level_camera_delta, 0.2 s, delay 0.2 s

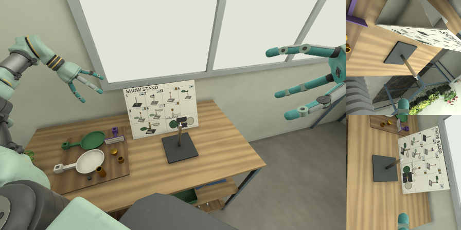R 253 167 282, -80 54 27, 19 -20 96, 142, tips 0 -82 147, 71 41 147, -71 41 147. L -375 351 568, 53 83 17, 10 -25 96, 142, tips 0 82 147, 71 -41 147, -71 -41 147. Base. Head 25 42. Camera 1520, 0 67 74, 100 0 0

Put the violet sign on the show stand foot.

R500500500 L474515490500504510500t500500500i500500500 B500500500 E501500
